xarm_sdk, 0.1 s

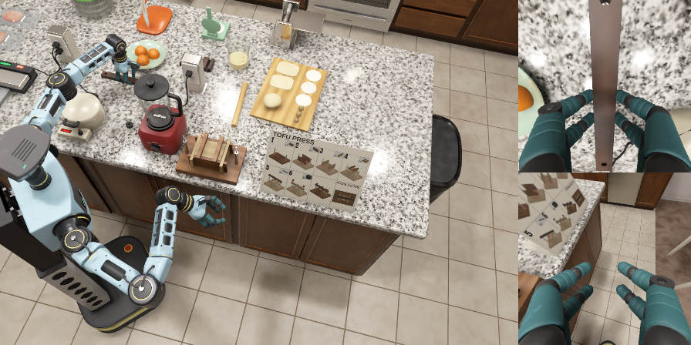R 518 -337 222, 62 -38 -68, -53 -85 0, 34, tips 18 -25 131, 19 25 131, -19 25 131, -19 -25 131. L 531 568 94, 0 0 -100, -74 -67 0, 23, tips 19 20 130, 19 -20 130, -19 -20 130, -19 20 130. Base. Camera 266 -890 1576, 30 40 -87, 84 -55 4
right.set_servo_cartesian([518.0, -336.8, 221.6, -179.8, -47.1, -31.9])
right.set_gripper_position(259)
right.move_thumb(18.4, -25.1, 130.8)
right.move_index(18.6, 25.1, 131.2)
right.move_middle(-18.6, 24.9, 131.2)
right.move_ring(-18.6, -24.8, 131.3)
left.set_servo_cartesian([530.5, 567.9, 94.3, -179.8, 0.1, -48.1])
left.set_gripper_position(176)
left.move_thumb(18.7, 19.6, 129.7)
left.move_index(18.6, -19.7, 130.3)
left.move_middle(-18.6, -19.7, 130.0)
left.move_ring(-18.6, 19.7, 130.2)
base.move(0.0, 0.0, 0.0)

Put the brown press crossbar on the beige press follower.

right.set_servo_cartesian([517.9, -337.0, 221.6, -179.7, -47.1, -31.9])
right.set_gripper_position(261)
right.move_thumb(18.4, -25.3, 130.8)
right.move_index(18.6, 25.3, 131.5)
right.move_middle(-18.6, 25.0, 131.4)
right.move_ring(-18.6, -25.4, 131.5)
left.set_servo_cartesian([534.3, 572.0, 137.4, -179.8, 0.2, -48.1])
left.set_gripper_position(65)
left.move_thumb(18.7, -5.7, 117.8)
left.move_index(18.6, 18.7, 107.5)
left.move_middle(-18.6, 18.5, 108.1)
left.move_ring(-18.6, -17.8, 107.8)
base.move(0.0, 0.1, 0.0)
